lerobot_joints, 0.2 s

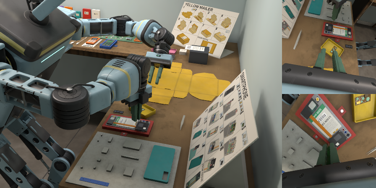R joints 118 17 -85 92 -94 94 106, 511 -34 72, 1 0 -100, 52 86 1, 8. L joints 111 55 -78 97 -57 68 -59, 529 182 126, -4 -72 -70, -100 6 0, 20. Torso joints 347. Base. Camera 728 -940 676, -19 86 -48, 97 24 4
{"right_j1.pos": 117.9, "right_j2.pos": 17.3, "right_j3.pos": -85.3, "right_j4.pos": 92.4, "right_j5.pos": -93.5, "right_j6.pos": 93.7, "right_j7.pos": 106.0, "right_grip.pos": 7, "left_j1.pos": 111.5, "left_j2.pos": 55.1, "left_j3.pos": -77.7, "left_j4.pos": 96.8, "left_j5.pos": -57.2, "left_j6.pos": 67.9, "left_j7.pos": -59.0, "left_grip.pos": 18, "t1.pos": 346.6, "forward.pos": 0.0, "left.pos": 0.0, "turn_left.pos": 0.0}

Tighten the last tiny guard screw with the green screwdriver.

{"right_j1.pos": 117.5, "right_j2.pos": 17.3, "right_j3.pos": -84.5, "right_j4.pos": 92.4, "right_j5.pos": -93.7, "right_j6.pos": 94.3, "right_j7.pos": 127.2, "right_grip.pos": 0, "left_j1.pos": 111.5, "left_j2.pos": 55.1, "left_j3.pos": -77.7, "left_j4.pos": 96.8, "left_j5.pos": -57.1, "left_j6.pos": 67.9, "left_j7.pos": -59.0, "left_grip.pos": 18, "t1.pos": 346.6, "forward.pos": 0.0, "left.pos": 0.1, "turn_left.pos": 0.0}
